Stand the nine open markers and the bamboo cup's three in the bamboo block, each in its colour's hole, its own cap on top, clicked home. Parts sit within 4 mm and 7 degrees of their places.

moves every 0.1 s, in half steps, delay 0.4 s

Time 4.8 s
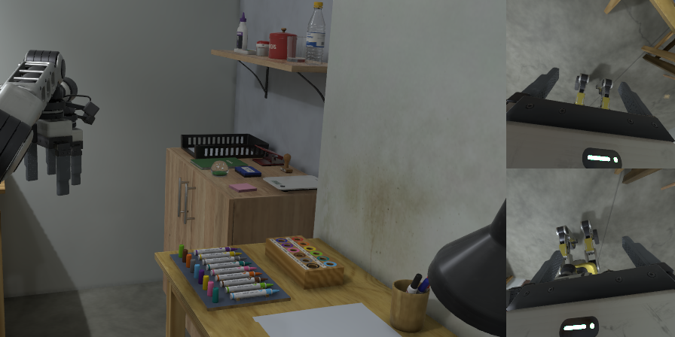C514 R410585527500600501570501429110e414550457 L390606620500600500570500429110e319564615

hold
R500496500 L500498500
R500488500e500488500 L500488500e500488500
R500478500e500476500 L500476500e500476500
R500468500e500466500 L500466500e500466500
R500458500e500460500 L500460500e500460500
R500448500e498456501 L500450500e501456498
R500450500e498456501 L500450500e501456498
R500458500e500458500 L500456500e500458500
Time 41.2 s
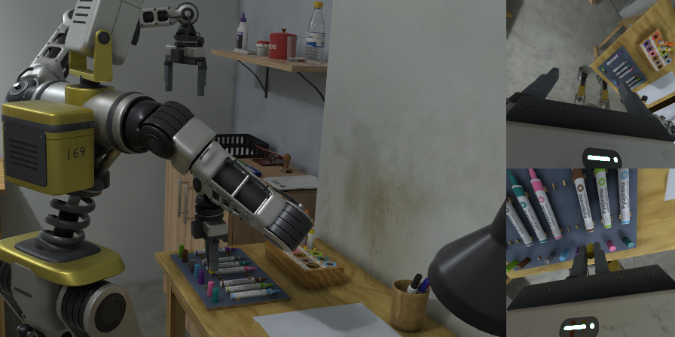C514 R491648605508600503538499407013e525600542 L456557689500600500581500442110e387515673

R597464577
R597464577
R597462577
R597464577
R595466578
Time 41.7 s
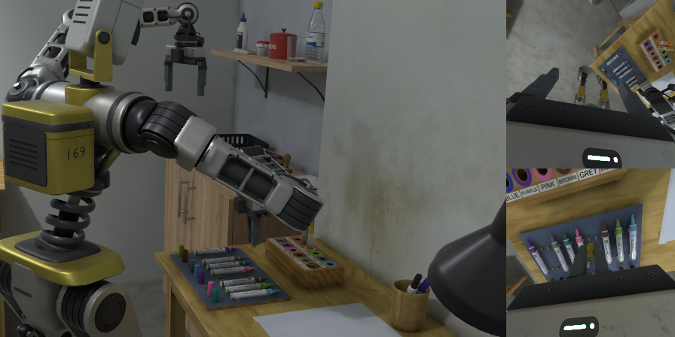C514 R518638625508600503538500407013e529593552 L456557689500600500581500442110e387515673

R589470573e496462568
R580480563
R557494543
R530508524
R514508510
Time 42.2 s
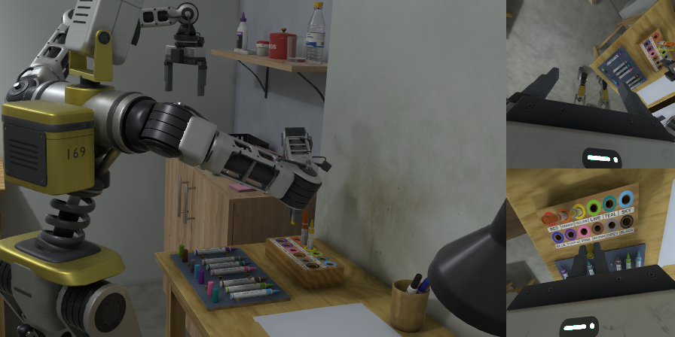C514 R543629645508600503538500407013e529586571 L456557689500600500581500442110e387515673

hold
hold
hold
hold
hold
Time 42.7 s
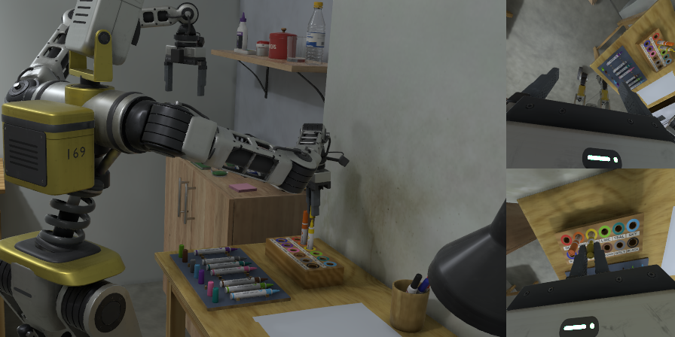C514 R549629650509600504538500407013e528583578 L456557689500600500581500442110e387515673

R500518500
R500534500
R500538500
R500532500
R499526498
R499524498
R499526498
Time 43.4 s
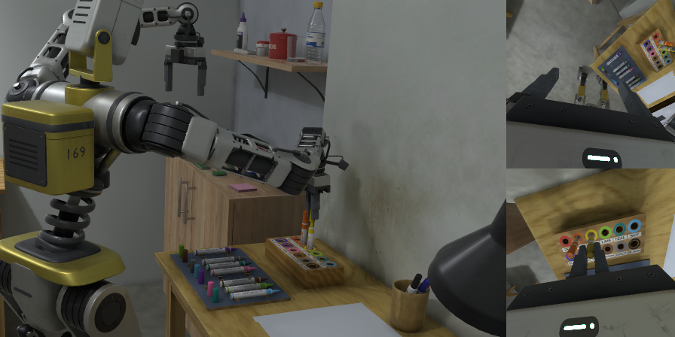C514 R549635650508600503538500407013e527585578 L456557689500600500581500442110e387515673

hold
hold
R501512496
R501504496499500502513
R501500498
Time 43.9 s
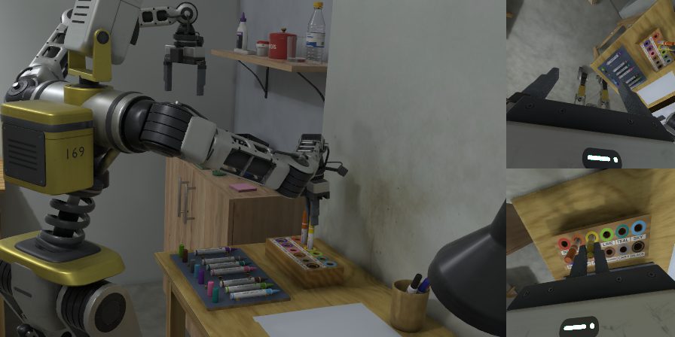C514 R549636650509599504538500407013e526586578 L455557689500600500581500442110e387515673

hold
hold
R499494502
R498476501
R496454495499500502500
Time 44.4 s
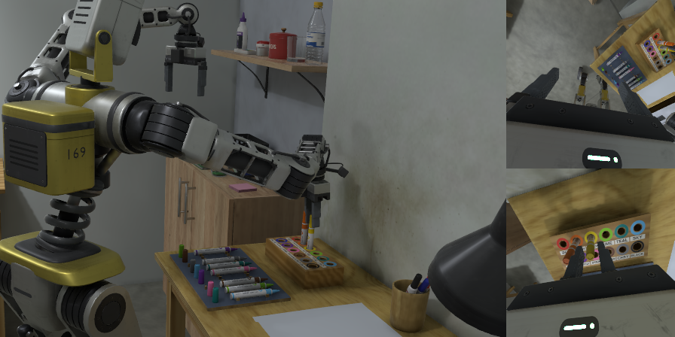C514 R549637649508600503538500407026e527586578 L456557689500600500581500442110e387515673

R488440483497500505500
R478442469495500510500
R464470452492500515500
R452504437491500519500e514512450
R440538420489500526500
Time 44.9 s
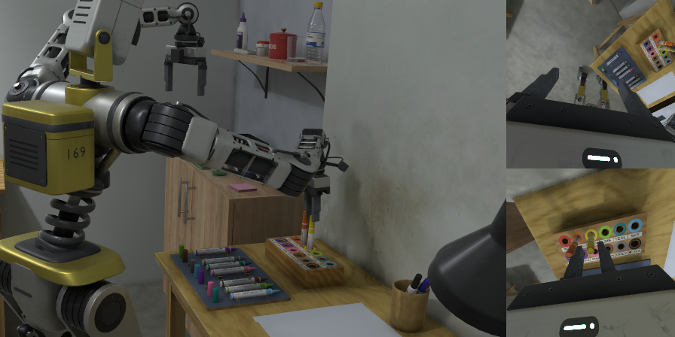C514 R549630649507600503538500407026e528583577 L456557689500600500581500442110e387515673

R433558410488502529500
R430568407487502531500
R430568407487500531500
R430568407487500531500
R430568408486500529500
